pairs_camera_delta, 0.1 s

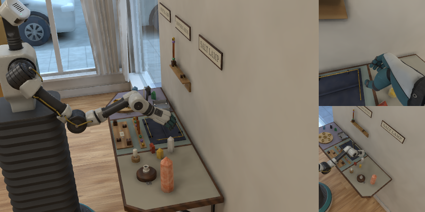R 39 84 1853, 22 51 83, 94 12 -33, 42, tips 15 18 125, 21 75 125, 4 75 125, -13 76 122, -28 78 109. Base. Camera 1049, -4 -89 -44

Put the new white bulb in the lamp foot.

position x=-1 y=-1 z=+0 rotation rx=-0.2 ry=+0.0 rz=+0.0 thumb thumb_x=+0 thumb_y=+0 thumb_z=+0 index index_x=+0 index_y=+0 index_z=+0 middle middle_x=+0 middle_y=+0 middle_z=+0 ring ring_x=+0 ring_y=-1 ring_z=+0 little little_x=-1 little_y=+0 little_z=+0 | base forward=-3 left=-15 turn_left=-2.0
